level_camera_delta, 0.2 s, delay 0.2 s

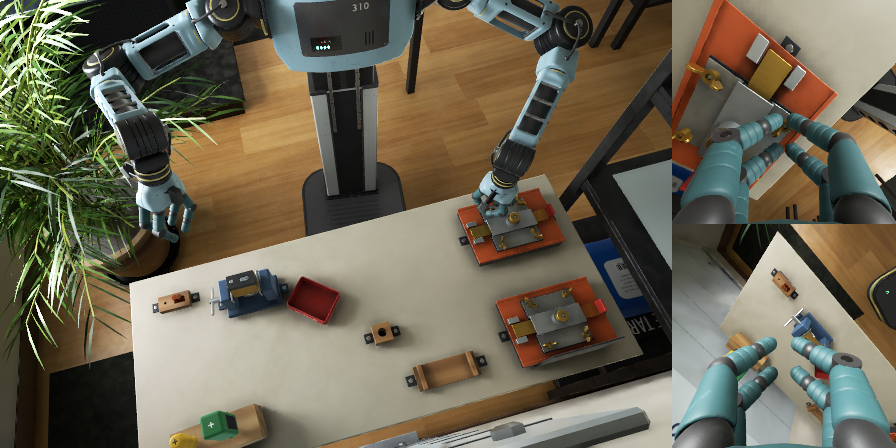R -385 808 394, -9 94 -32, 49 32 81, 14, tips 19 -15 131, 19 15 131, -19 15 131, -19 -15 131. L 322 1069 557, 0 100 0, -77 -1 64, 3, tips 19 10 130, 19 -9 130, -19 -8 130, -19 9 130. Base. Camera 1138, -6 90 44, 100 7 0

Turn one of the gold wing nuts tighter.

R500500500500500500501t500500500i500501500m500500500r500500500 L520449487492436498512t500506501i500493501m500493501r500506501 B500500500
